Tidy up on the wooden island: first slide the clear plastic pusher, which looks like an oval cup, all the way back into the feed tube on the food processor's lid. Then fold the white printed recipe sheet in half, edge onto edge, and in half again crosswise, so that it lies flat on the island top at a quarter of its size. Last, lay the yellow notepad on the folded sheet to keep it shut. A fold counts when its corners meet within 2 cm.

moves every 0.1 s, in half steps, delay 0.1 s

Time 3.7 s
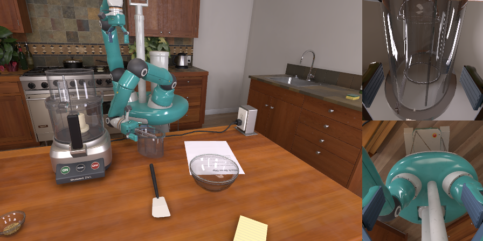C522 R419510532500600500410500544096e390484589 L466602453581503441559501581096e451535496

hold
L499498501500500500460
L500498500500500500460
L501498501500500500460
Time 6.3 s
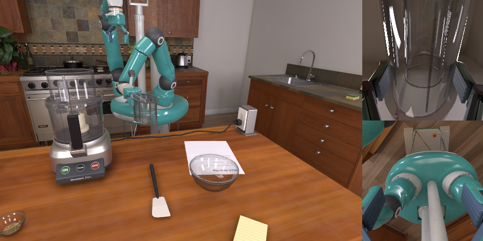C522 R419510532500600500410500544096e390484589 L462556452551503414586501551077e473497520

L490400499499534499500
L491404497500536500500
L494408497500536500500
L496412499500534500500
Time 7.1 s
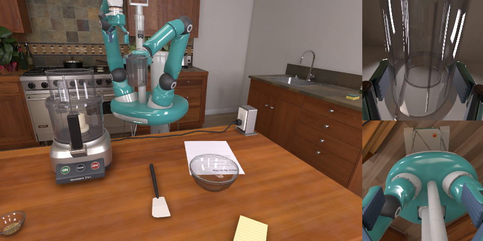C522 R419510532500600500410500544096e390484589 L459518451500503400600500500077e506485555

L510432495507528498500
L518446492511524497500
L522460488515520498500
L516472485518520498500
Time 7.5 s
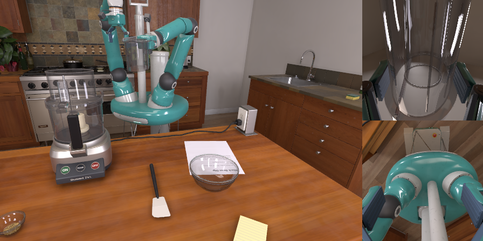C522 R419510532500600500410500544096e390484589 L462506449481511402598500481077e511486566

L497480486515526498500
L478486485510530498500
L464490486506532500500
L454490488503536503500
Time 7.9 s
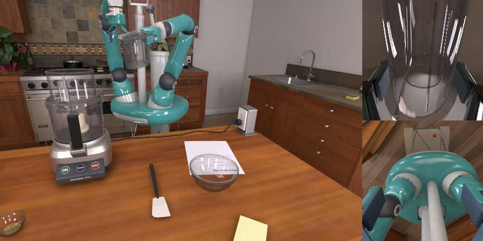C522 R419510532500600500410500544096e390484589 L459504446461520410592501460077e510486564

L446492491499538504500
L443488491493536505500
L446480491488532508500
L452472490485532510500
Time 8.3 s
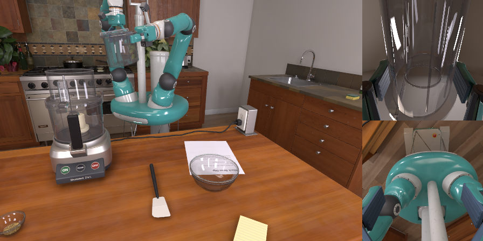C522 R419510532500600500410500544096e390484589 L447502443437515423578502437077e506486556

L453470489483530512500
L453476486486530509500
L451490482492532506500
L450506478497534503500
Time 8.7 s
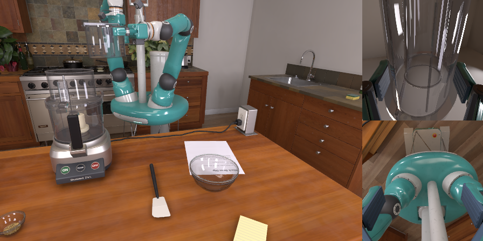C522 R419510532500600500410500544096e390484589 L436497440420503440560500420077e503487544

L447514475499534501500
L445516477499534501500
L445514477500534500500
L448514476500534500500
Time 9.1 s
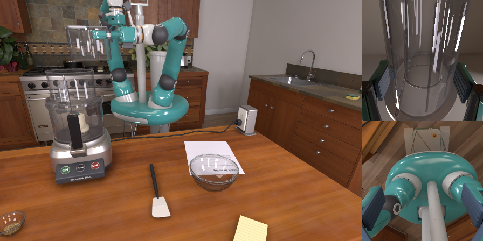C522 R419510532500600500410500544096e390484589 L426501435408503460540500408077e498492530

L450514478500528500500
L453512481500518503500
L457508485499510501500
L464506489
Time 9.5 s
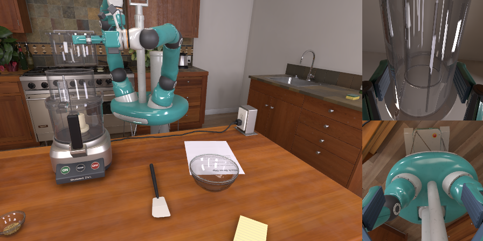C522 R419510532500600500410500544096e390484589 L413505430402503478522500402077e488503512

L480502495
hold
L501496501
hold
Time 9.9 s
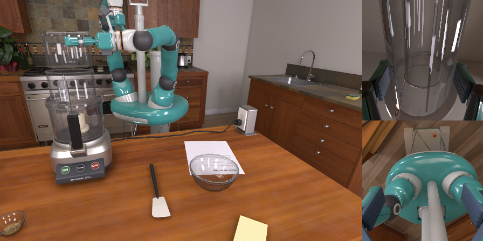C522 R419510532500600500410500544096e390484589 L411506429402503478522500402077e487504511

hold
L499502501501500501500
L497506503
L497506503501502501500
L499506504
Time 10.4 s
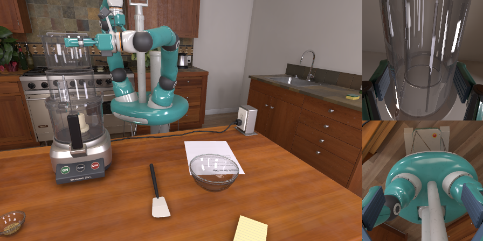C522 R419510532500600500410500544096e390484589 L410507429402503478522501402077e487505511

L500508503
L501508501
L500508500
L500508500
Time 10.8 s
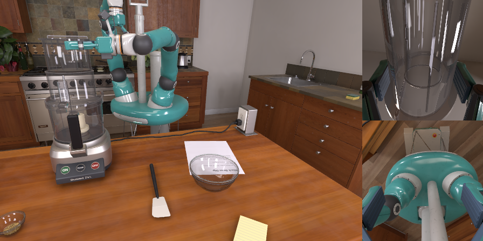C522 R419510532500600500410500544096e390484589 L410509429402502479521501402077e487505510

L501506501
hold
hold
hold
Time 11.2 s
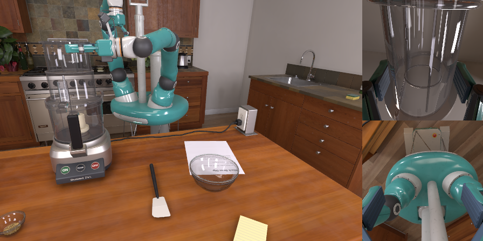C522 R419510532500600500410500544096e390484589 L410511429402502479521501402077e487505510

L499514501
L499532501
L501538501
L501536501
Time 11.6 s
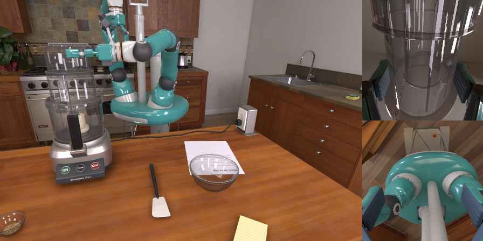C522 R419510532500600500410500544096e390484589 L410516429402502479521501402077e487505510

L501534501
L500530503
L500524503
L501516501
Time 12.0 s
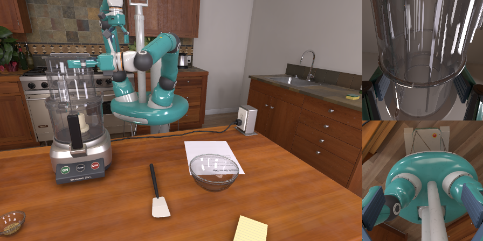C522 R419510532500600500410500544096e390484589 L410523429402502479521501402077e488507509

L501506501
hold
hold
L500496500500500500519
hold
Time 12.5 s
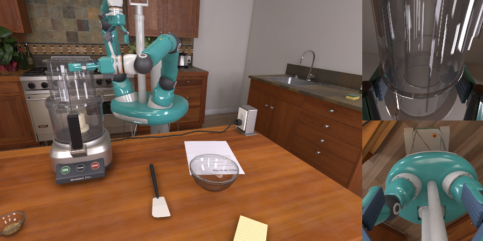C522 R419510532500600500410500544096e390484589 L410525429402502479521501402077e488507508

hold
L500498503
hold
L501498501
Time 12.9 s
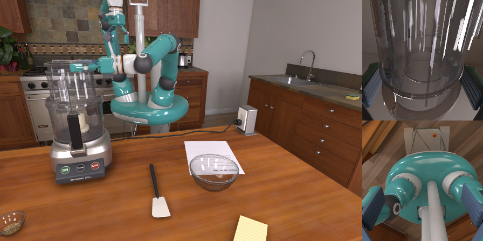C522 R419510532500600500410500544096e390484589 L410525429402502479521501402096e488507508

L513496504
L534496507
L549496512
L553496514
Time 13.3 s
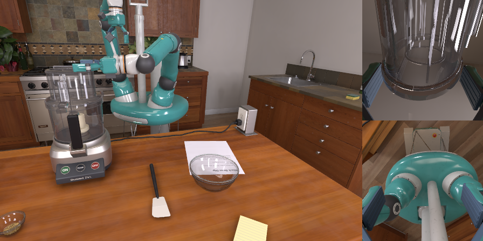C522 R419510532500600500410500544096e390484589 L415525430402502479521501402096e491506510

L551496512
L551496512
L540496510
hold
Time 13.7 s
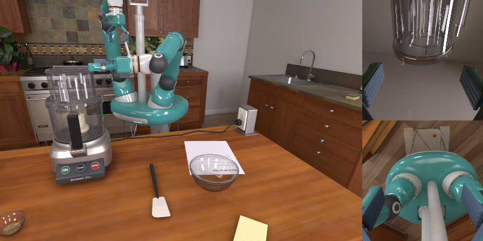C522 R419510532500600500410500544096e390484589 L426525432402502479521501402096e496504513

L503498503
hold
L500498500
hold
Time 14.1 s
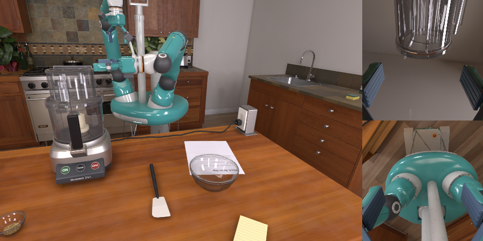C522 R419510532500600500410500544096e390484589 L427525433402502479521501402096e497504513

L505498494500496500500
L529500454506476503500
L556504410513456507497
L575512398519446509500
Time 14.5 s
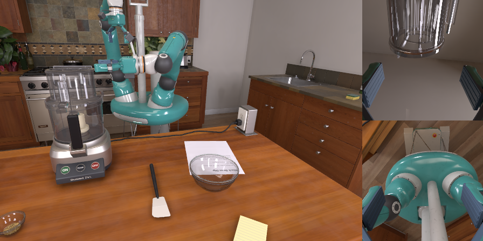C522 R419510532500600500410500544096e390484589 L431525426405502467533505406096e498505513

L586518402522444509496
L593522412522446509500
L600526418522446509500
L606532430524446509500
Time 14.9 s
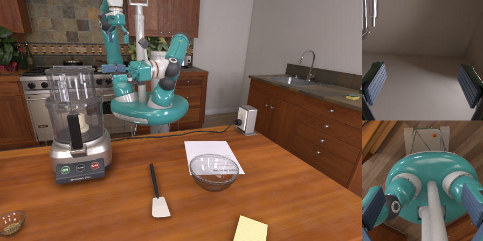C522 R419510532500600500410500544096e390484589 L450530405425504434566521428091e501506512

L611538439524448509497
L613544452524450509500
L616550460529450510500
L616554472530450512500
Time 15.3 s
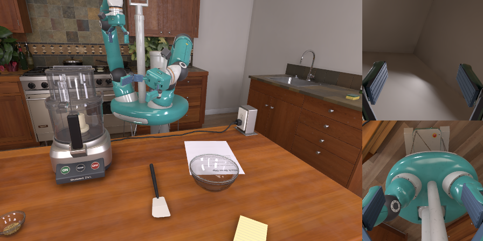C522 R419510532500600500410500544096e390484589 L471538393451512414583535457088e503507512

L617556483530450512497
L616562496530452512500
L613566507532452513500
L610570520533452514500
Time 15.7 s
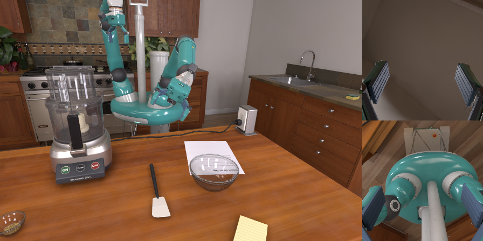C522 R419510532500600500410500544096e390484589 L500553390485533407587549503085e506509512

L606572530535452516497
L598572542536454517500
L591574552536456517500
L580576564539456520500
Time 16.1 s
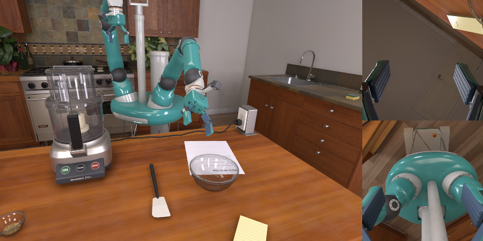C522 R419510532500600500410500544096e390484589 L522569397511556418572553545082e510510512

L572576575540456521500
L560574586542456523500
L549574594543456524497
L535568603545458528500
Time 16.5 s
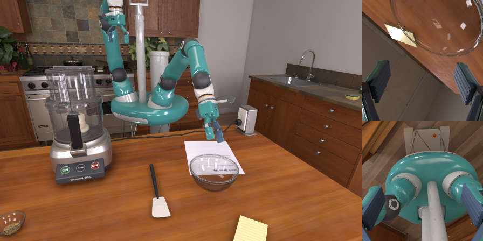C522 R419510532500600500410500544096e390484589 L535584412522577441547545576082e512512512

L521562610548458531500
L504552613548460534500
L493542611545462534500
L485526590538470530500
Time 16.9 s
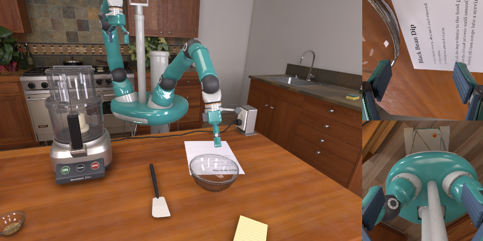C522 R419510532500600500410500544096e390484589 L540600438512598482507517598079e517514513

L484514564529480522500
L490506534516490512500
hold
hold
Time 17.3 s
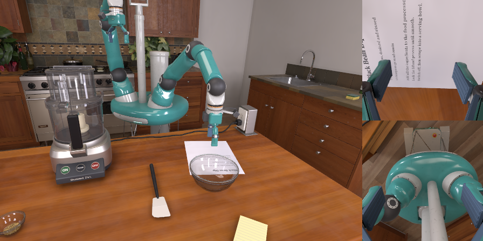C522 R419510532500600500410500544096e390484589 L537603450500600500493500600079e518515513

hold
hold
L501524499
L504550496
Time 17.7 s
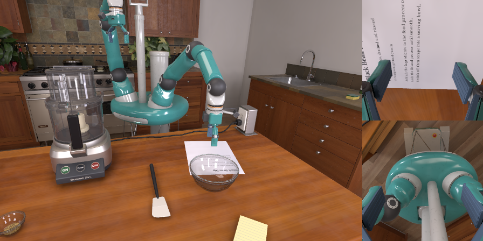C522 R419510532500600500410500544096e390484589 L537605450500600500493500600079e518516512

L506560497
L506554497
L503540500
L501528501500498497500
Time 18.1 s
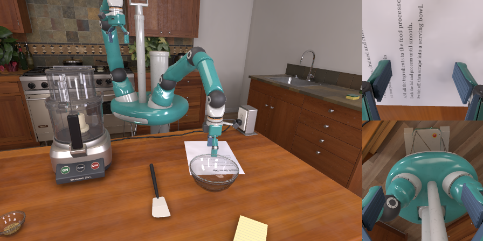C522 R419510532500600500410500544096e390484589 L538617449500600500493500600080e520522508

L500520500
L500512500500500500500
L500504500
hold
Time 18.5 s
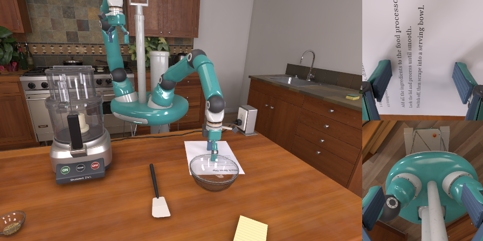C522 R419510532500600500410500544096e390484589 L538621449500600500492500600079e520524507

L499498501
hold
hold
L501500501
L501502501
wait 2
L500500500500500500492
L500498500500500500490
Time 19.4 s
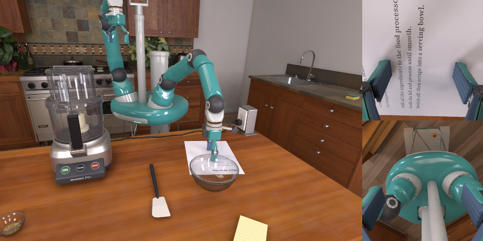C522 R419510532500600500410500544096e390484589 L538621449500600500492500600080e520524507

L501498501500500500490
L501498501500500500490
L500500500500500500490
L500498500500500500490
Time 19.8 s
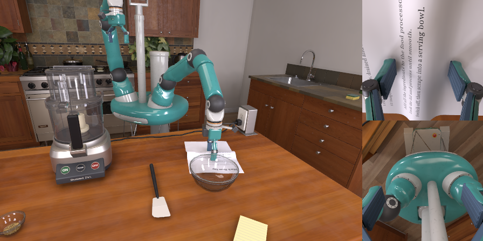C522 R419510532500600500410500544096e390484589 L538620449500600500492500600067e520524507

L500500500500500500490
L500500500500500500490
L500500500500500500490
L500502500500500500490
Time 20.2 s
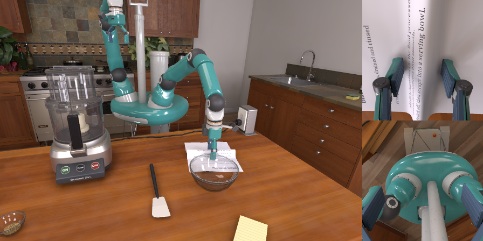C522 R419510532500600500410500544096e390484589 L538619449500600500492500600046e520523508

L500502500500500500490
hold
hold
hold
L501500501500500500490
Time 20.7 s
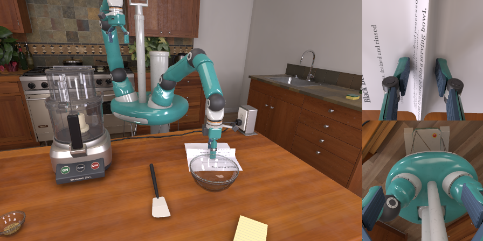C522 R419510532500600500410500544096e390484589 L538619449500600500492500600034e520523508

L501494501
L500488500500500500490
L499486501500500500490
L499488501500500500490
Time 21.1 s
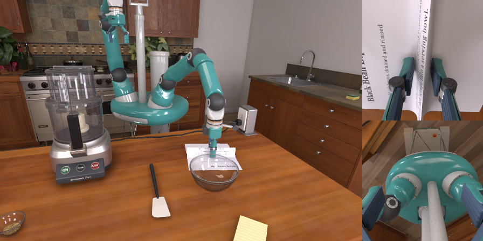C522 R419510532500600500410500544096e390484589 L538617449500600500492500600016e520522508

L501494501500500500493
L503482500500500500495
L500456500
L499438501
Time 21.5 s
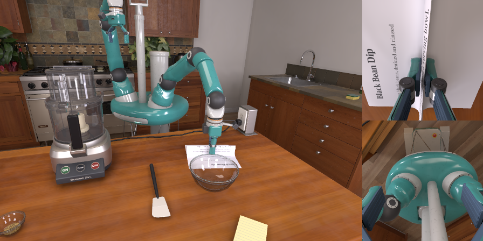C522 R419510532500600500410500544096e390484589 L538614449500600500492500600002e519520510

L501432501
L501434501
L500434500
L499434499
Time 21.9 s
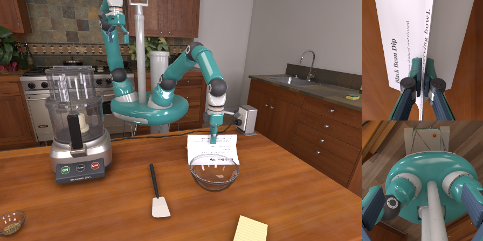C522 R419510532500600500410500544096e390484589 L538600449500600500492500600002e518514513

L500434500
L501448501
L501474501
L500494500
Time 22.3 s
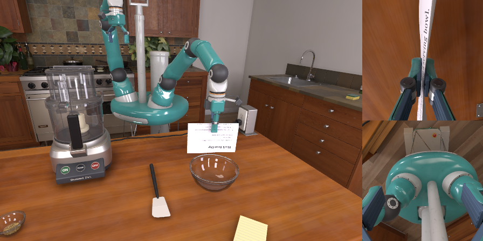C522 R419510532500600500410500544096e390484589 L538588449500600500492500600002e517511515

hold
hold
hold
hold
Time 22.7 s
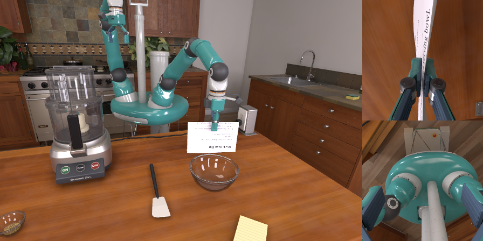C522 R419510532500600500410500544096e390484589 L538588449500600500492500600002e517511515

hold
hold
hold
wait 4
L504498504488492492500
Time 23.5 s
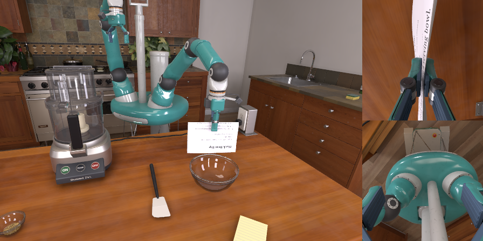C522 R419510532500600500410500544096e390484589 L538588449500600500492500600002e517511515

L510498507477484487500
L510496510473482485500
L510496510473482485500
L509498508473482485500
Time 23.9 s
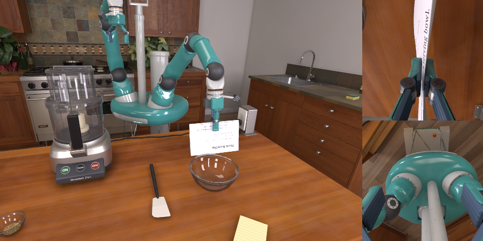C522 R419510532500600500410500544096e390484589 L540588450511598485482517597002e515502524

L509498508474480484500
L510498510474480484500
L510496510474482487500
L509496508477484490500
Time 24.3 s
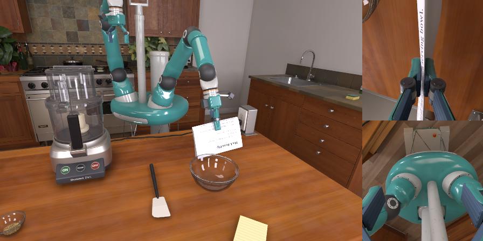C522 R419510532500600500410500544096e390484589 L542588452525591468472538588002e514497531

L509498505480486489500
L507498504483488489500
L506496505483488489500
L506496505484488491500
